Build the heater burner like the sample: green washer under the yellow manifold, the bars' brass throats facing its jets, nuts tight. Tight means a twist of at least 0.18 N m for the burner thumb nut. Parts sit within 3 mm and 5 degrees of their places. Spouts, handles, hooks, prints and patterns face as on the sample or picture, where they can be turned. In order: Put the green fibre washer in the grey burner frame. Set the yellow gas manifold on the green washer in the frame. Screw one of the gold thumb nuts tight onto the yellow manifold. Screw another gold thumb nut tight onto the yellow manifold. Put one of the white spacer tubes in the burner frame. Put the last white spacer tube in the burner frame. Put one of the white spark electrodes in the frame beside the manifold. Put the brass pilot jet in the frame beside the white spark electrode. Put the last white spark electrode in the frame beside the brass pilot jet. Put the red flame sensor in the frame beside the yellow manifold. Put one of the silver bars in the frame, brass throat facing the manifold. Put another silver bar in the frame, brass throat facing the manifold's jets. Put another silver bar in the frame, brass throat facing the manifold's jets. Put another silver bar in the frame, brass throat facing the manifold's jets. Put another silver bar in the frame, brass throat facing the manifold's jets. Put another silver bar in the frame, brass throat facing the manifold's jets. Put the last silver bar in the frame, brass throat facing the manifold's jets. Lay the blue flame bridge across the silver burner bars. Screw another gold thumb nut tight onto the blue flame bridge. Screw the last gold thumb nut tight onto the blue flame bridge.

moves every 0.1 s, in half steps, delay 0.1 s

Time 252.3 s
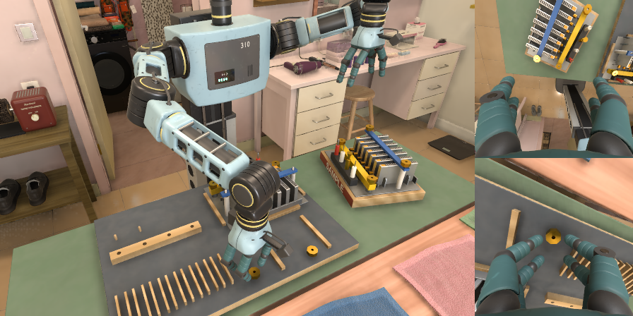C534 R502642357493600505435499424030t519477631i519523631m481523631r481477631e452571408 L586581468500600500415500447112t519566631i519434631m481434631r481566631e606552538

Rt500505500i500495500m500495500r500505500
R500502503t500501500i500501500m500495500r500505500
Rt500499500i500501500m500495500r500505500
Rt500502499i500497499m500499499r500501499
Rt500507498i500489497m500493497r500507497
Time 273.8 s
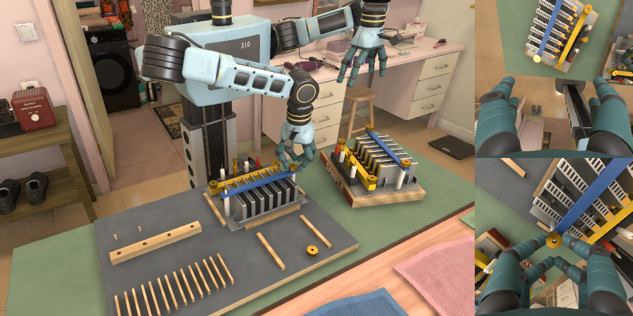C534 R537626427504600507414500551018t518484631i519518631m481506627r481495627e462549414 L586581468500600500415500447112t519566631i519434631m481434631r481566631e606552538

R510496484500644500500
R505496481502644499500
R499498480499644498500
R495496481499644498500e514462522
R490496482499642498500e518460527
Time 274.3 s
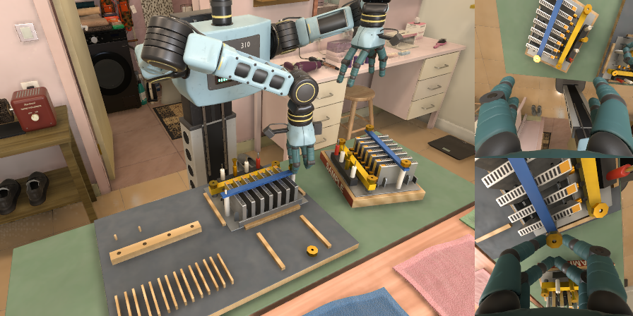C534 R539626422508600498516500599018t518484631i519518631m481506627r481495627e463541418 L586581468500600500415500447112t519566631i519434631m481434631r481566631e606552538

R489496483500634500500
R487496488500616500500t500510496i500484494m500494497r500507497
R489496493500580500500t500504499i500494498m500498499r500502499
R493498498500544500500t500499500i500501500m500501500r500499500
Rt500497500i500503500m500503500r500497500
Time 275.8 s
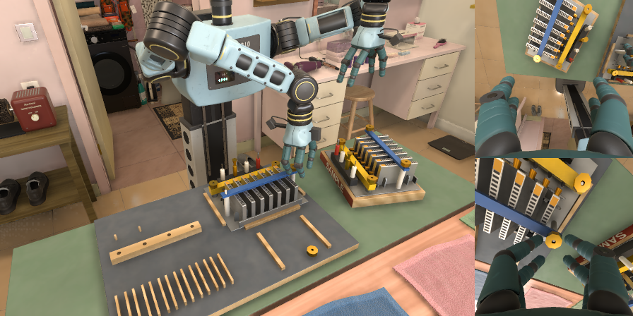C534 R538625421507600497537500593031t518477631i519524632m481523631r481478631e464539419 L586581469500600500415500447112t519566631i519434631m481434631r481566631e606552538

R500498521500356500500r500499500
R495498522500354500500
R491500521500354500500
R487500519500354500500e494528487
R483500517500354500500
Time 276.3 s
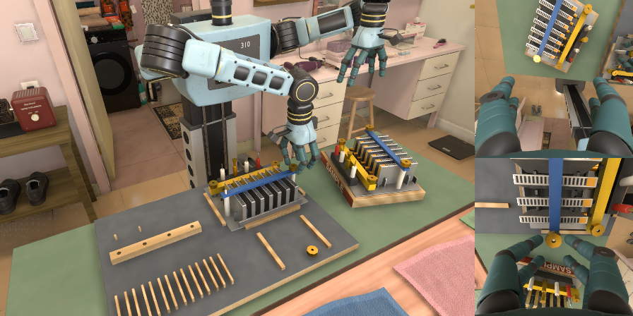C534 R538625426506600505435500576031t518477631i519524632m481523631r481477631e462547414 L586581469500600500415500447112t519566631i519434631m481434631r481566631e606552538

R479498512500354500500
R478500508500356500500
R477500504500356500500
R477500501500354500500
R478500495500354500500e502516496
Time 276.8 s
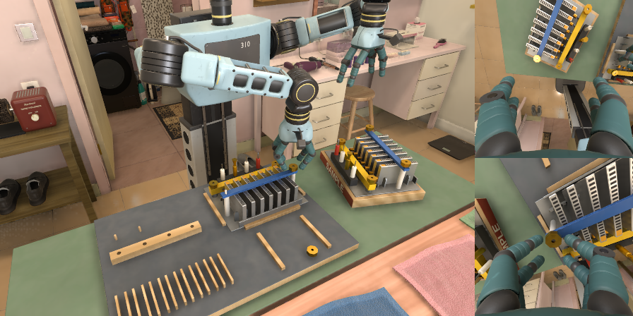C534 R533625427498600507403500476031t518477631i519524632m481523631r481477631e460552412 L586581468500600500415500447112t519566631i519434631m481434631r481566631e606552538

R479498491500354500500e500512497
R481498487500354500500e503512497
R484498484501354502500e500512497
R490500482500354503500e504510499
R495500481500356500500e502508499
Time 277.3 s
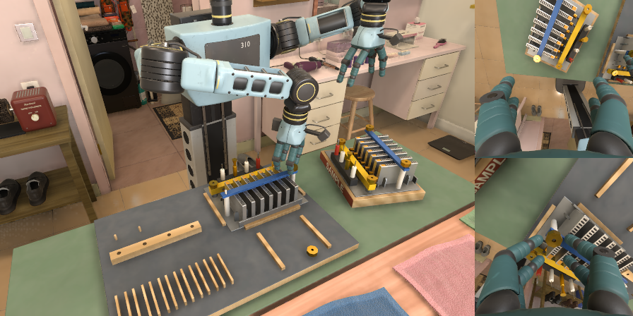C534 R530625424492600502477500403031t518477631i519524632m481523631r481477631e460555412 L586581468500600500415500447112t519566631i519434631m481434631r481566631e606552538

R499500480500356500500
R500500482500356500500
R504500483500366500500
R507500486500384500500t500505500i500494499m500495500r500504500
R506500492500420500500
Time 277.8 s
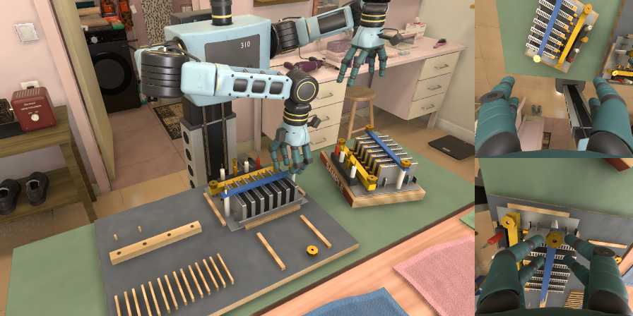C534 R531625420494600494566500425030t518477631i519523632m481523631r481477631e460556411 L586581469500600500415500447112t519566631i519434631m481434631r481566631e606552538

R503500497500456500500t500505500i500494500m500495500r500504500
Rt500505500i500498500m500495500r500504500
Rt500501500i500501500m500495500r500504500
Rm500495500r500504500
Rm500495500r500504500
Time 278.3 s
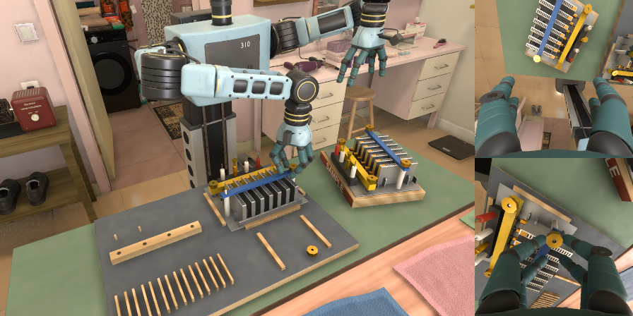C534 R532625419495600493584500445023t518482632i519521631m481515631r481483631e460557411 L586581469500600500415500447112t519566631i519434631m481434631r481566631e606552538

Rm500495500r500504500
Ri500499500r500504501
Rr500504501
R496500501500504500500t500507498i500491497m500492497r500507497
R496500501500508500500t500518492i500473488m500476486r500523487
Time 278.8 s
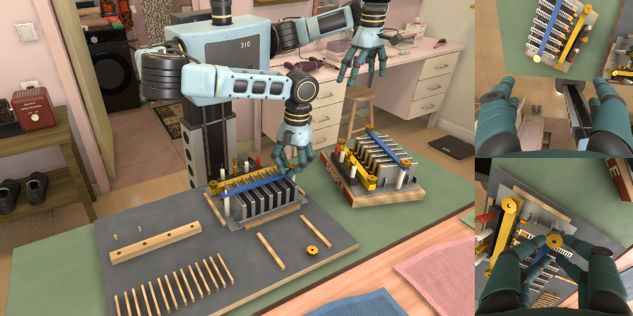C534 R532625419495600493583500445021t518482631i519520631m481509631r481489631e460557411 L586581469500600500415500447112t519566631i519434631m481434631r481566631e606552538

R494500502500516500500t500528485i500460476m500465473r500534474
R492498506499542498500t500529483i500458472m500466472r500534473
R489498509499572498500e501494502
R490498513500600500500i500458471e505490503
R490498516500618500500e505490503
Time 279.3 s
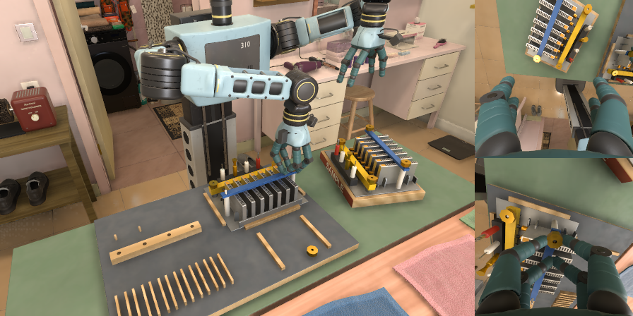C534 R531626421493600495557499418017t518485630i519518631m481503628r481494628e460556411 L586581468500600500415500447112t519566631i519434631m481434631r481566631e606552538

R494498518500628500500e505492503
R495498519500632500500e503492503
R500498518500632500500
R503498519502632499500
R506496516500632497500
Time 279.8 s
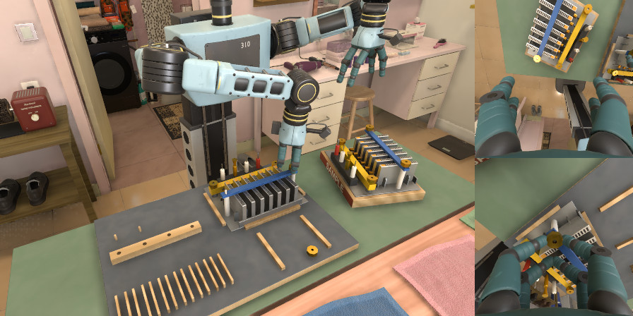C534 R530626425492600503464499407017t518485630i519518631m481503628r481494628e461555412 L586581469500600500415500447112t519566631i519434631m481434631r481566631e606552538

R509496514500634497500
R512498511500634500500
R512498508500632500500e504486505
R512498505500632500500e502480506
R514496501499632498500
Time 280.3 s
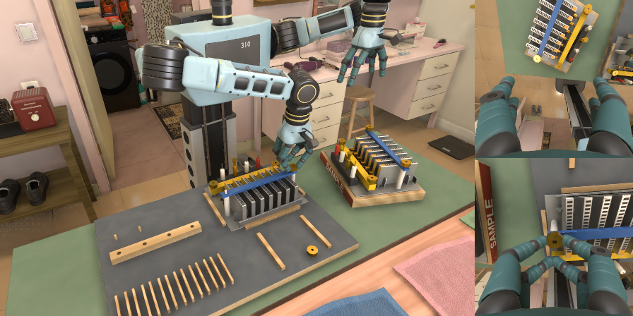C534 R534626427498600508402499479016t518485630i519517630m481503628r481494628e461552412 L587581469500600500415500447112t519566631i519434631m481434631r481566631e606552538

R514496498499634498500
R513496494499632498500
R509498492500622497500
R506496492500610497500
R505498493500588500500e505480509
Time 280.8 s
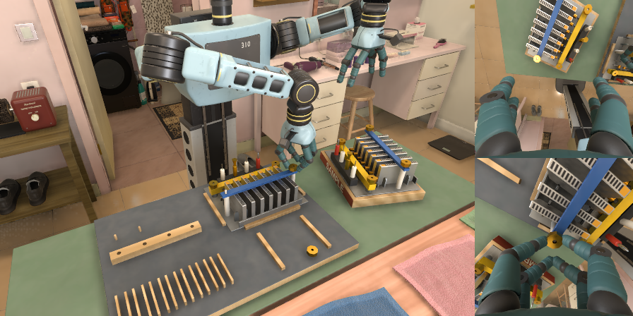C534 R537626426506600506425500567017t517485630i519517630m481503628r481494628e461548414 L586581468500600500415500447112t519566631i519434631m481434631r481566631e606552538

R502498496500566500500
R500498497500540500500
hold
hold
hold
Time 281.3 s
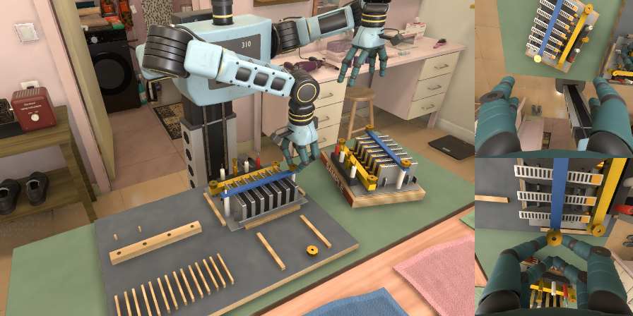C534 R539626426507600504449500586015t518485629i519516630m481503628r481494628e462546415 L587581469500600500415500447112t519566631i519434631m481434631r481566631e606552538

hold
R487498497498490501500t501515494i499477489m500482489r500519489
R487498500498480501500t500501500i500499500m500501500r500501500
R487498500498480501500t500498500i500502500m500502500r500498500
Rt500496500i500504500m500504500r500496500
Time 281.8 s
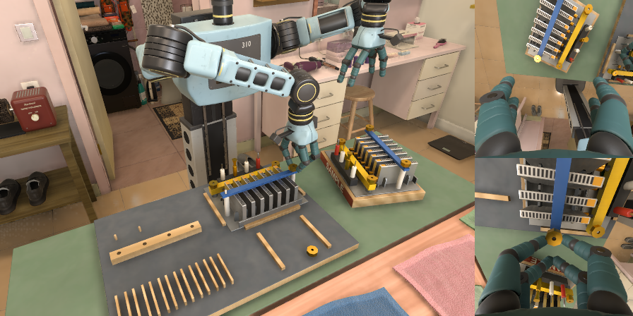C534 R539625426507600505444500583019t518483630i519518631m481505629r481493629e462546415 L587581469500600500415500447112t519566631i519434631m481434631r481566631e606552538

Rt500494500i500506500m500512501r500489501
Rt501493500i500506500m500514502r500488502
Rt501494501i500503500m500513502r500489502
Rt501499500i500500501m500509501r500493501
Rt500502501i500499500m500505501
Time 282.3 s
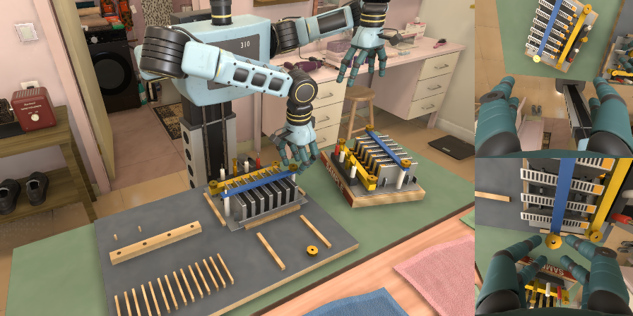C534 R538625426506600504441500581034t518474631i519524631m481520630r481479631e462547415 L586581469500600500415500447112t519566631i519434631m481434631r481566631e606552538

R498498501t500502500r500497500
hold
Rm500501500
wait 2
R494500505500462500500
R489498509500428500500
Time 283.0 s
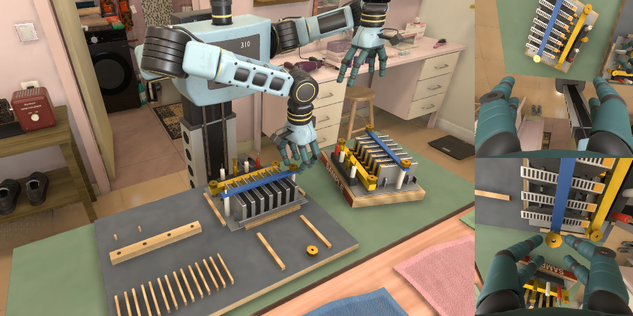C534 R538625426506600504440500580031t518476631i519523631m481523631r481477631e462547415 L586581469500600500415500447112t519566631i519434631m481434631r481566631e606552538

R489498509500428500500
R491498505502452499500
R494498502500472500500
R494500502500480500500t500504500i500495500m500496500r500504500
R495500504500484500500
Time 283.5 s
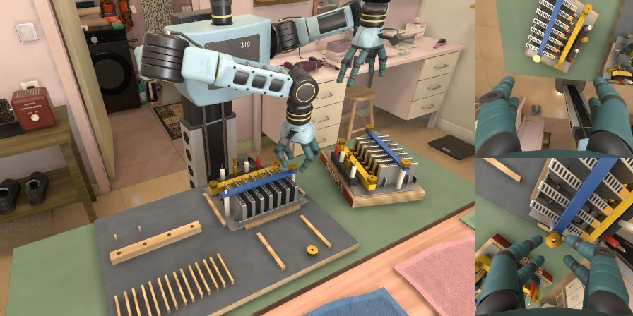C534 R537625427504600507413500550031t518477631i519523631m481523631r481477631e461549413 L586581468500600500415500447112t519566631i519434631m481434631r481566631e606552538

R497500503500488500500t500504500m500496500
R497500503500492500500t500504500i500495500m500496500r500504500
Rt500504500i500498500m500496500r500504500
Rt500499500i500501500m500496500r500504500
Rt500499500i500501500m500496500r500504500
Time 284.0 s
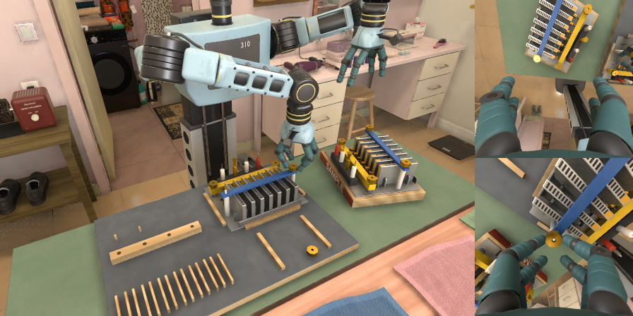C534 R536625427503600507410500543023t518481631i519520631m481516631r481484631e461550413 L586581469500600500415500447112t519566631i519434631m481434631r481566631e606552538

Rm500496501r500504501
Rm500496500r500504500
Rm500496500r500504500
R497498500t500506498i500490497m500491497r500508497
R494498500t500518493i500472488m500476487r500524487
Rt500528486i500460475m500464474r500535475
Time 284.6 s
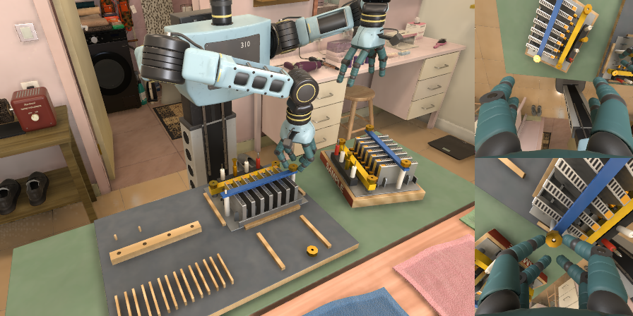C534 R536625427503600507410500543020t518482631i519518631m481508630r481491630e461550413 L586581469500600500415500447112t519566631i519434631m481434631r481566631e606552538

Rt500529484i500458471m500467472r500534473
Rt500529484m500467473
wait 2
R497498500500502500500
R497498500500504500500
R497498500500508500500
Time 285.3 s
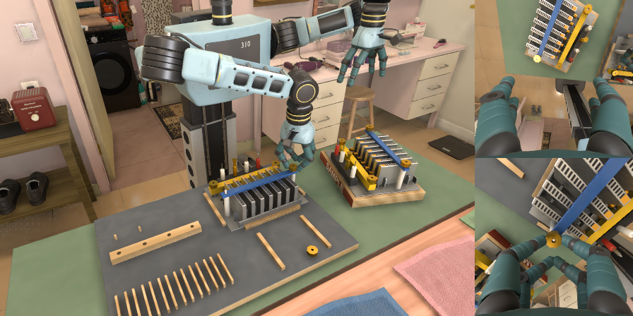C534 R536626427503600507410500544017t518484630i519516631m481504628r481495628e461550413 L586581469500600500415500447112t519566631i519434631m481434631r481566631e606552538

R497498500499514498500
R500498497499530498500
R502498496499548498500
R503498495500556500500
R502498496500552500500
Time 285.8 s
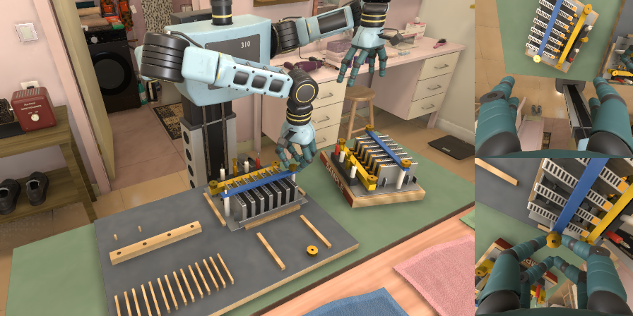C534 R537626426505600506424500565016t517484630i519516631m481504628r481495628e461549414 L586581468500600500415500447112t519566631i519434631m481434631r481566631e606552538

R500498497500536500500
hold
hold
hold
hold
R499498498500518500500e504492505
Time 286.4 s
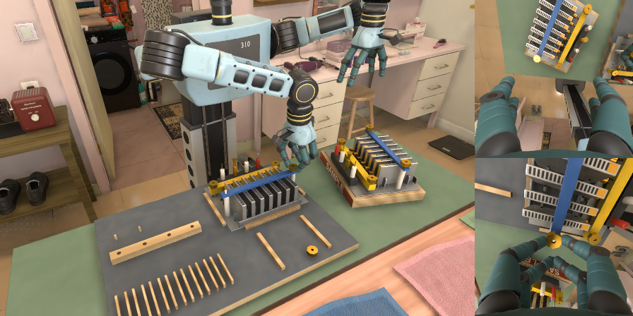C534 R538626426506600505435500576017t517484630i519516631m481504628r481495628e461548414 L586581468500600500415500447112t519566631i519434631m481434631r481566631e606552538

R500498497499534498500t502528485i499458471
R500498497499532498500
hold
Ri499458470
hold
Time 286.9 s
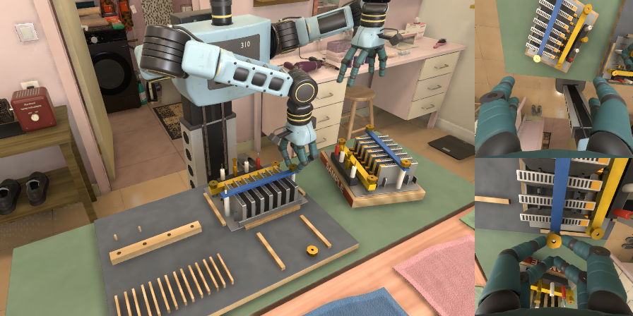C534 R538625425507600504446500584017t517483630i519517631m481504628r481495628e462546415 L586581469500600500415500447112t519566631i519434631m481434631r481566631e606552538

hold
R497496500t501515494i499476489m500482489r500518489
Rt500501500i500500501m500499500r500499500
R497492500t500498500i500502500m500502500r500498500
R497490503t500496500i500504499m500504500r500496500
R497482503t501493500i500505499m500513501r500490501
R497470500500502500500t501492500i500505499m500514502r500488502
R498450491500506500500t501497501i500502500m500512502r500489502
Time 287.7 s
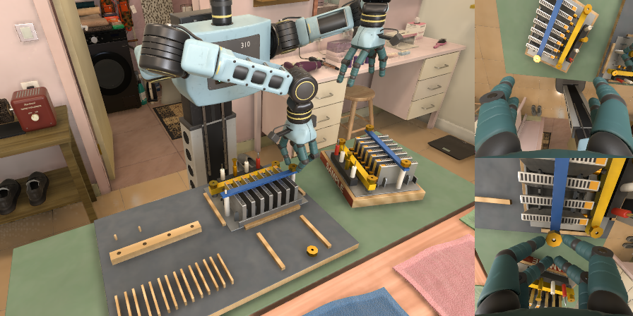C534 R538624425507600504447501585026t517479630i519521631m481509629r481490629e461545415 L586581468500600500415500447112t519566631i519434631m481434631r481566631e606552538

R499436477500514500500t501501500m500508501r500492501
R501454442497534497500r500495501
R504486408498554494500t501501500
R505522376495568491500
R505544363497576490500
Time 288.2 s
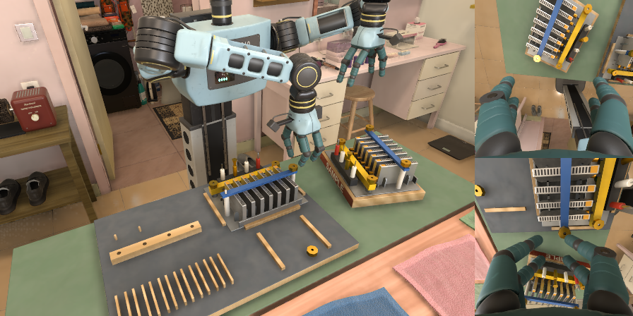C534 R539615414510600501468502595031t519476631i519523631m481522631r481478631e459544415 L586581469500600500415500447112t519566631i519434631m481434631r481566631e606552538

R502556357495580488500
R501558355497580487500
R498558358497580484500
R498556364497576484500
R497552382497566484500
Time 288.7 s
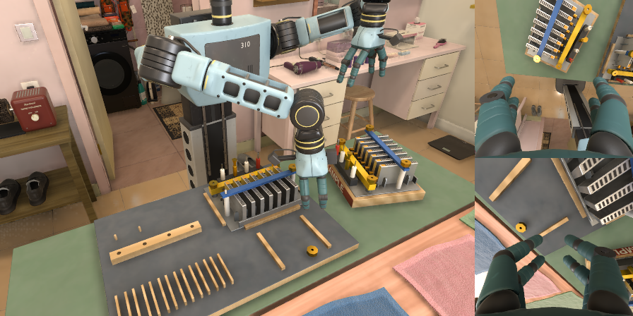C534 R541626386516599494520503598031t519476631i519523631m481523631r481477631e461552413 L586581468500600500415500447112t519566631i519434631m481434631r481566631e606552538

R496546405497554487500
R497540440498536491500
R497532469498520494500
R499522490
hold
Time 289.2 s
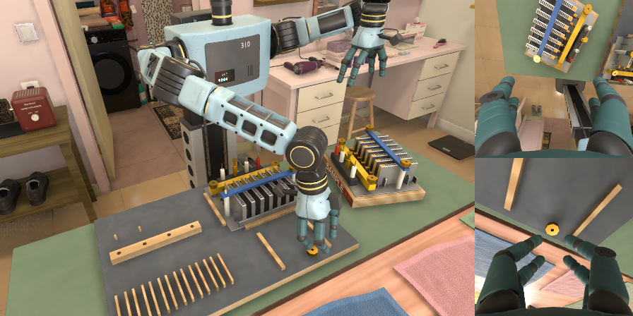C534 R542635367520597487555500584031t519476631i519523631m481523631r481477631e467562413 L586581468500600500415500447112t519566631i519434631m481434631r481566631e606552538

hold
hold
hold
R496488501
R496478501500506500500
R494472500500526500500
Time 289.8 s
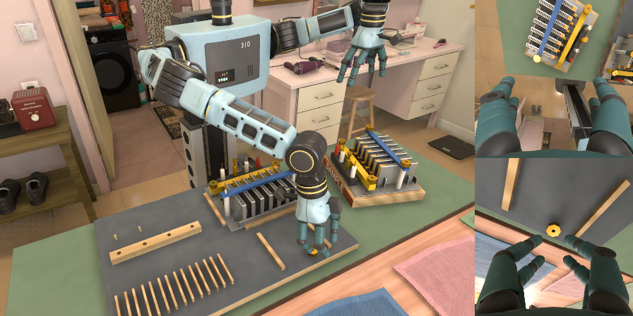C534 R542636366521597486555500583031t519476631i519523631m481523631r481477631e466562413 L586581468500600500415500447112t519566631i519434631m481434631r481566631e606552538

R493476498501550502500
R492490496500570500500
R491508495500574500500
R492520496499556498500
R493524498500532500500
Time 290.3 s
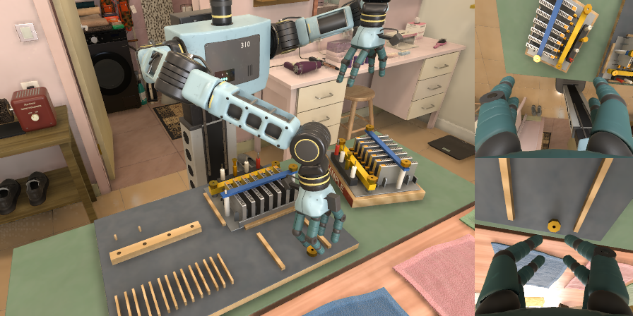C534 R540634365513597479584500554031t519476631i519523631m481523631r481477631e470560414 L586581469500600500415500447112t519566631i519434631m481434631r481566631e606552538

R496516501500514500500
hold
R497502503
hold
hold
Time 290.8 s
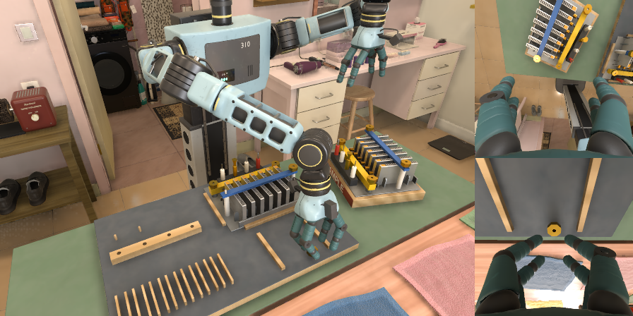C534 R540637365511597478589500546031t519476631i519523631m481523631r481477631e471561415 L586581469500600500415500447112t519566631i519434631m481434631r481566631e606552538

R497508503
R497518503e502522499
R497526503e502528499
R497528503e503532497
R497524503
R498518501t500505500i500495500m500495500r500504500
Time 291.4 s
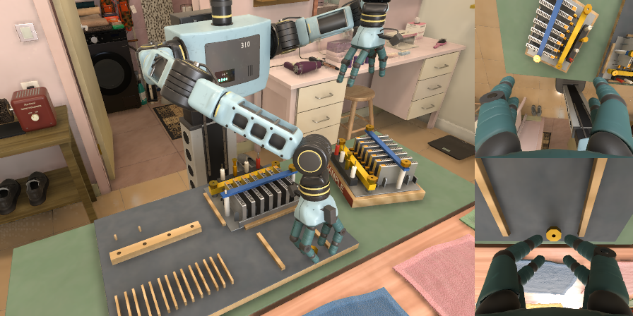C534 R540641365511597478589500546031t519476631i519523631m481523631r481477631e471566414 L586581468500600500415500447112t519566631i519434631m481434631r481566631e606552538

R498512501t500511500i500490500m500491500
R498506501499500498500i500493500m500494500r500505500
Rt500505500m500496500r500504500
Rt500498500i500501500m500497501r500504501
R496502501r500504500
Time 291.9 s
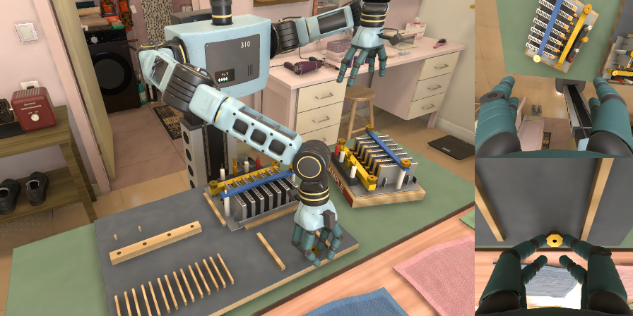C534 R540643365511597478589500546020t519483632i519519632m481516631r481482631e471567414 L586581469500600500415500447112t519566631i519434631m481434631r481566631e606552538

Rt500505499i500493498m500497499r500504499
Rt500511496i500485495m500490495r500510495
Rt500515494i500478491m500484491r500516492
R497496503t500512495i500481492m500488494r500512494
R497490503t500511496i500480492m500494497r500506497
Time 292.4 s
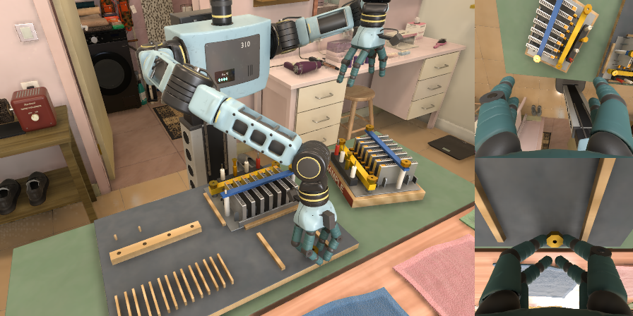C534 R540644365511597478589500546018t519485631i519519631m481507627r481492628e471567414 L586581468500600500415500447112t519566631i519434631m481434631r481566631e606552538

R497478503
R497464503m500494498r500506498
R495442504500492503500
R492424509498478507500t500512495i500479491m500493497r500507497
R487424519494448515500
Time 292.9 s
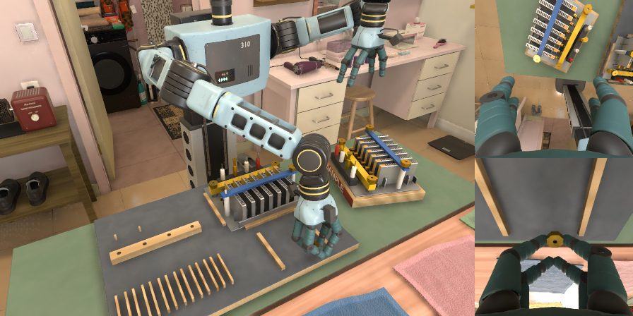C534 R540639365511597478589500546018t519485631i519519631m481506627r481493627e470563414 L586581468500600500415500447112t519566631i519434631m481434631r481566631e606552538

R480438530492416522500i500478491
R475460539490392529500
R471476543490382532500
R466488547490378535500
R463490549493378535500
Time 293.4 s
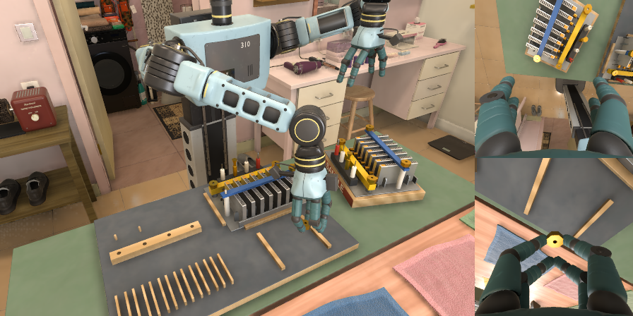C534 R536626372509597477536518591018t519485630i519519631m481506627r481493627e461554412 L586581468500600500415500447112t519566631i519434631m481434631r481566631e606552538

R459492550493378535500
R455490549493378535500
R451492547496376535500e459480498
R448490547496376535500
R445490544498376535500
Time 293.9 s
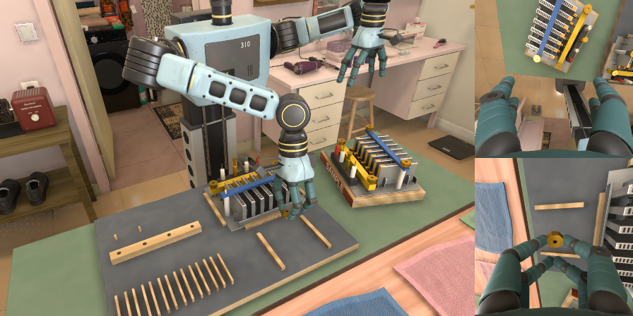C534 R527625381505597477452523585018t519485630i519519631m481506627r481493627e453550411 L586581468500600500415500447112t519566631i519434631m481434631r481566631e606552538

R443490540498378535500
R440488537500378534500
R439488533500378534500e450488503
R438486529501376536500
R438484526503376534500
